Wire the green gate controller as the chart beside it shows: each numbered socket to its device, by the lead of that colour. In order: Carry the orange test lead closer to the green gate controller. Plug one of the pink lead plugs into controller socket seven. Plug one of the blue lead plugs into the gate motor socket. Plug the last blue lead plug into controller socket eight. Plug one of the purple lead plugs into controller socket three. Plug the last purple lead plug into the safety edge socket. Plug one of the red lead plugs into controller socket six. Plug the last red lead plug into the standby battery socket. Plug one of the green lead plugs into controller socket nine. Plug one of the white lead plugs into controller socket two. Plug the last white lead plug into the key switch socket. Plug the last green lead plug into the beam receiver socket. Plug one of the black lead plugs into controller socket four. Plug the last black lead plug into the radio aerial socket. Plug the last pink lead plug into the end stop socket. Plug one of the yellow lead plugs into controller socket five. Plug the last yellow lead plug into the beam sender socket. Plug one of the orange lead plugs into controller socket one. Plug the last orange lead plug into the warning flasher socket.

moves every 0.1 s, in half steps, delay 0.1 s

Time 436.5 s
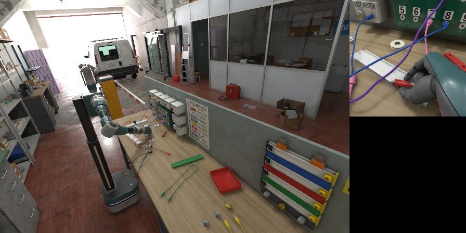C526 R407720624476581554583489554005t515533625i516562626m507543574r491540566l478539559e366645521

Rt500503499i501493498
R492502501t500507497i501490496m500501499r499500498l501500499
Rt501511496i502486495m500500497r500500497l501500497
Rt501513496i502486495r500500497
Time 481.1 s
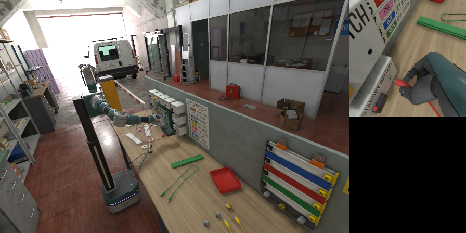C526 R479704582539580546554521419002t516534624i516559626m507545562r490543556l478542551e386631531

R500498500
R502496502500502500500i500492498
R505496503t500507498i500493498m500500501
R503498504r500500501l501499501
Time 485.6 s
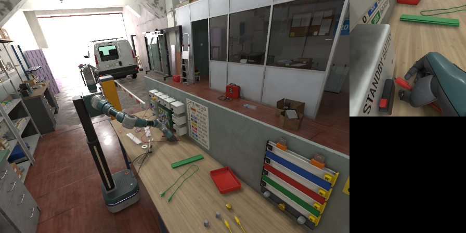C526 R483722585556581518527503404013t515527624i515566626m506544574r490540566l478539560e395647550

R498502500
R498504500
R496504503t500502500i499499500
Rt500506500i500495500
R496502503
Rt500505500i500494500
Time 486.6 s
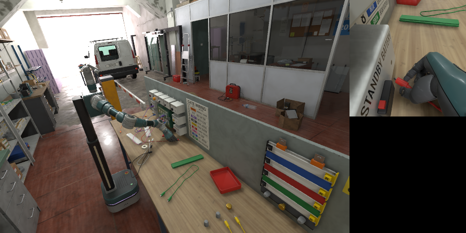C526 R483722585556581518527503404004t515533625i516561627m506544574r490540566l478539560e395647550

Rt502513496i502489495m500500497r500500497
R496500503r500500497l501500497
Rt501512497m500500497r500500497
Rt501510497i501491497m500500497r500500497l501500497
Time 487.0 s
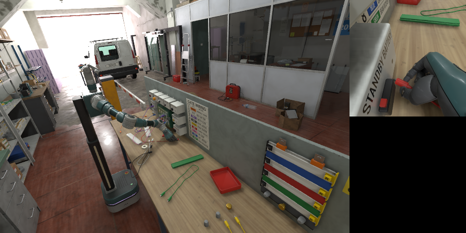C526 R483723585556581518527503404002t515534624i516559625m506544572r490540563l479539557e395648550

Rt501508498i501493498m500500497r500500497
Rt501510497i501491497m500500497r500500497l500500498
R485494495t502516495i502485495m500500497l500500498
R469488487t502520493i503481493m500500497r500501498
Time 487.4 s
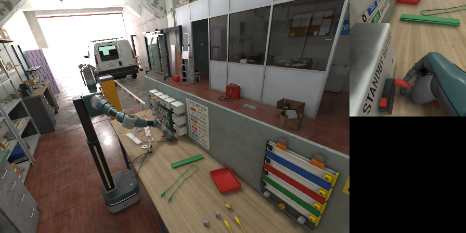C526 R483723586556581518527503404002t515534624i516559625m506544568r490540560l479539554e395648550

R460474479502496502500t503516494i503485494m500500497l500501498
R459460473505488503500t502509497i502491497m500500497r500501498
R474452478509480504500
R496452487514474508500m500501498r499501499l500501499
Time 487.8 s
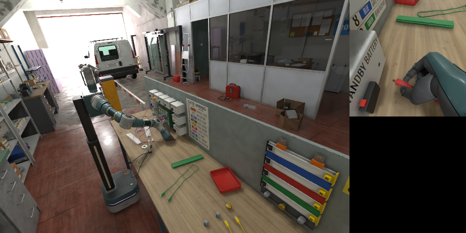C526 R476718582554581522531505405002t514535624i517559625m506544564r491541558l479540552e391642542

R511452496516470509500t502509498i500492498
R516452497516470507500i500492497r499502499l500501499
R518456501513476506500i501491497
R519464505509484503500
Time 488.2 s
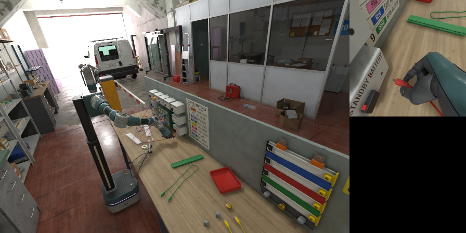C526 R476709580543581540548516414003t514534624i516560626m506545562r490542556l478541551e386634533

R514478508504492501500
Ri501492497
R498496502t503509497
hold
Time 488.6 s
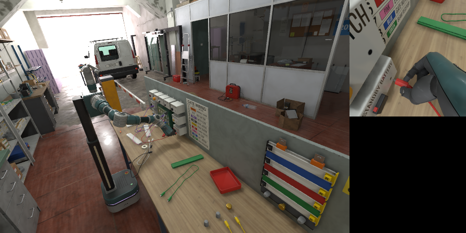C526 R480704582539580546554521419003t514534624i516559625m506545562r490543556l478542551e386632532

hold
hold
R498500500500498500500t501508498
R500498502i501492498
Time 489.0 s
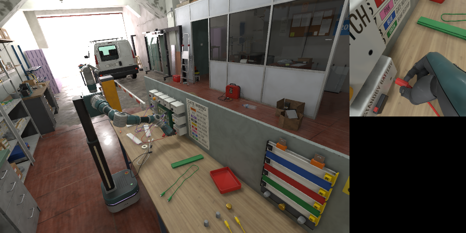C526 R480704582539580546554521419003t516534624i516560625m506545562r490543556l478542551e386632532

R502498502
R503498506
R503498506
R503498506t501507498
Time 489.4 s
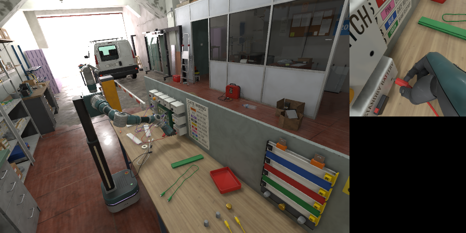C526 R480704582538580547555521419003t515534624i516560625m506545562r490543556l478542551e386632532

R503498504
Rm500500501
R501498504
R501498504t502509497i502491497
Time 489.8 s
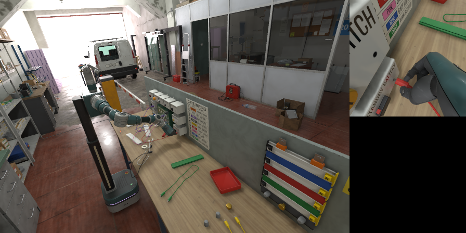C526 R481704582538580547555521419003t515534624i516560625m506545562r490543556l478542551e387632533

R501498504t502511496i502489496
R501498504t502513496i502487496
Rt503514495i502486495
Rt503516495i502484494
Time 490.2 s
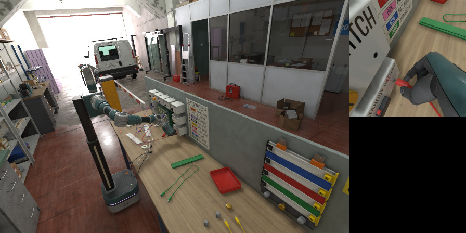C526 R482704582538580546555521419002t514535624i516559625m506545563r490543556l478542551e387633533

Ri503483494m500500499
hold
R501498504502500500500t504517494i503483493
R503498506511504504500t504518493i503482493
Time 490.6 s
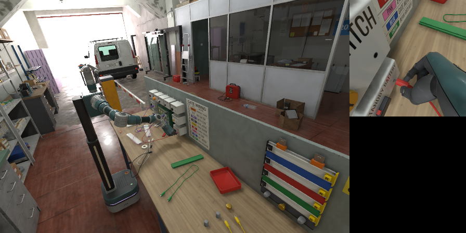C526 R482704582538580546555521419002t514535624i516559625m506545562r490543556l478542551e387633533

R505500507519508507500
R505498507515506503500
hold
R501498508502500500500
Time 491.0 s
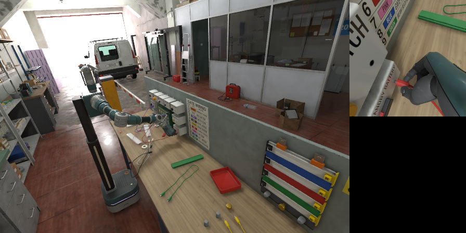C526 R482704583538577552551530419001t513535623i516559625m506545562r490543556l478542551e387633533

hold
hold
hold
R501498508504504497500
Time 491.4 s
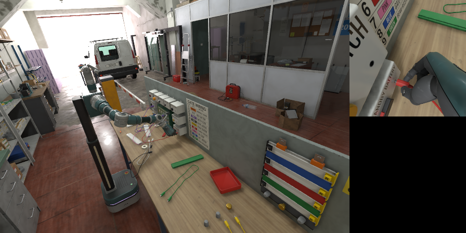C526 R482704583538577552550530419001t513535623i516559625m506545562r490543556l478542551e387633533

R502498510503508495500t507519493i504481492
R502498512503506495500
R504498513
R506498513i501480491
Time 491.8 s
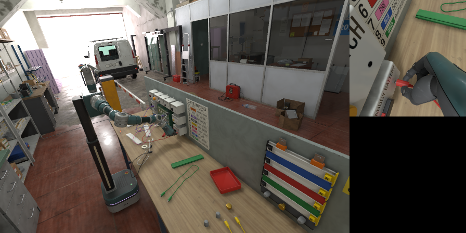C526 R482704583541576551548530417001t513536623i518559625m506545562r490543556l478542551e387633533

hold
hold
Rt509519493i504481493
hold
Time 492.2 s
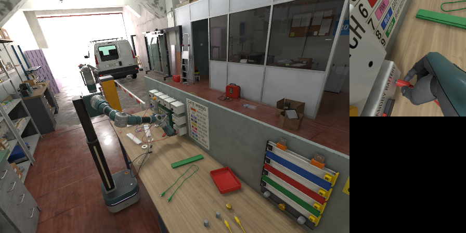C526 R483704583541575551548530417001t513536623i516559625m506545562r490543556l478542551e388634534

R504496511500500500500
R507494515498502502500i501479491
R509492517497502505500
R509494517
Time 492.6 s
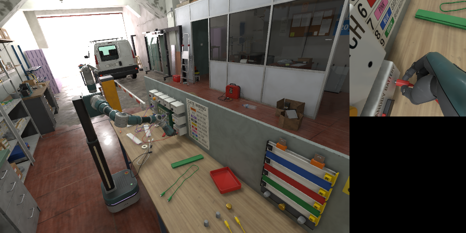C526 R483704583541576550546530417001t514537623i519560626m506545562r490543556l478542551e388634534

R506498513
Rt498507497i501489496m500500501
Rt497501500i500495499m500499502r500500501l501500501
Rt497497501i500499500m500499503r500499502l501499502
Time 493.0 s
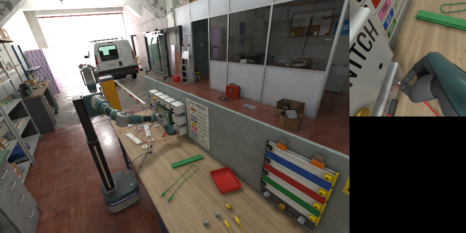C526 R484703584540577549546530416000t519543621i517553623m506545562r490543556l478542551e389634536

Rm500499504r500499504l501499503
R496498501500500500500m500499504l500499503
Rm500500503r500499503
Rt499501500i500497499m500500502
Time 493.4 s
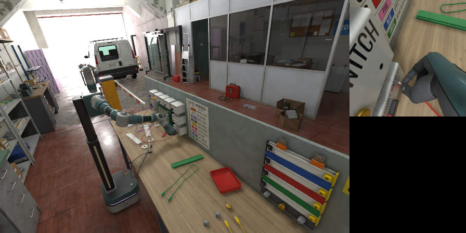C526 R484703584540577549546530416000t516540622i517554624m506544567r490542559l479540554e389634536

Rt500503499i501497499
Rt500504499i501496499l501500500
Rt500505498i501495498m500500499r500501499
Rt500506499i501494498
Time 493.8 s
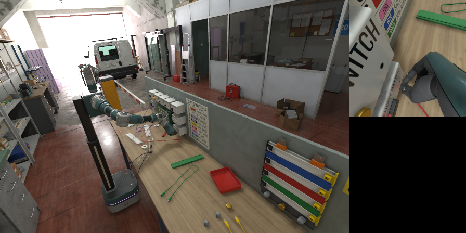C526 R484703584540577549546530416000t516541622i517553624m506544568r490541561l478540555e389634535

Rt500507498i501493497l500500499
R498500502t500505498i501495498
R497500505t499497500i499502500m500500502r500500502l500500502
R497502507t499489502i498511502m500500505r500500503l500500503
Rt499487502i498513502m500500505r500501503l500500503
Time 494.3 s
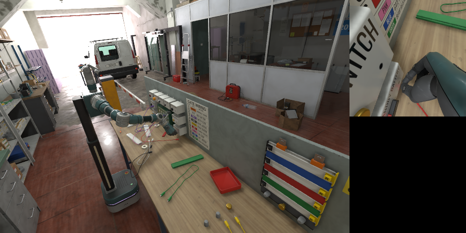C526 R484704584540577549546530416000t516541622i517553624m506544568r490542560l478540555e389634536

R496498501m500499504r500500502
Rm500500502r500500502l500500502
hold
Rr500499501
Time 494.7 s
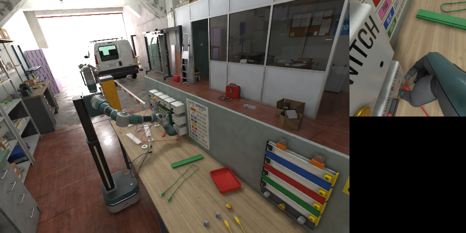C526 R484704585540577549546530416010t515529624i515565626m506543574r490542564l478540558e389634536

Rr500499501l501499501
hold
R485504497494498499500r500499501
R463512484482494499500
R458520483480494500500
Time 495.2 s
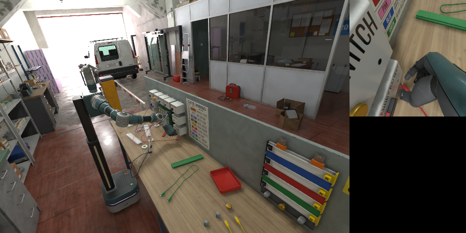C526 R482705584540579547547527416012t515528624i515566626m506544574r490540566l479539560e389634535

R472526493
R488524502496500499500
R497512505
R498502502
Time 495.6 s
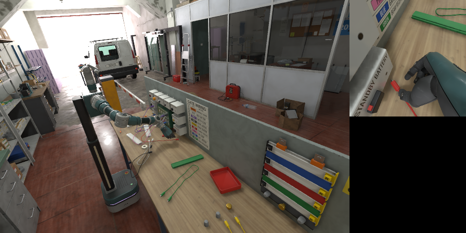C526 R478710582539582542548520415012t515528624i515566626m506544574r490540566l479539560e388635534

hold
hold
R499504504498506498500t500499500i500502500
R502512510493512495500
R505518515488518492500
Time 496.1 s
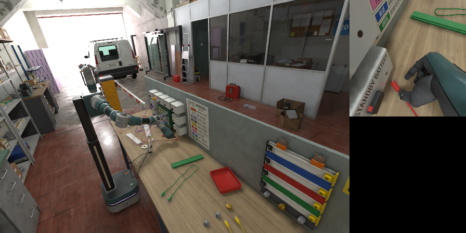C526 R478711582541582540546519413012t515527624i515566626m506544574r490540566l479539560e388635535

R505522517486522490500
R505526519486524488500
R507530517488524488500
R506534513490516492500
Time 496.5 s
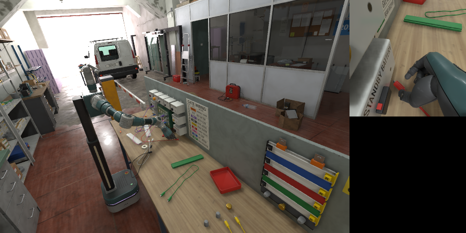C526 R480716585552582524533507406013t515527624i515567626m506544574r490540566l479539560e392642543

R506534509495508495500
R503522504
hold
hold
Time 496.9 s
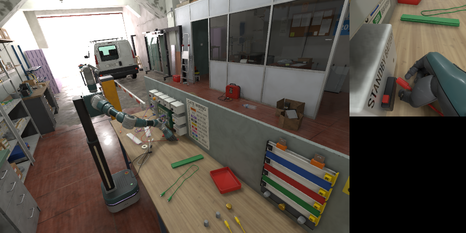C526 R482722586556581519528503404013t515527624i515567626m506544574r490540566l479539560e395648550

R496498501
hold
R496500501
R496502501
hold
R498502500
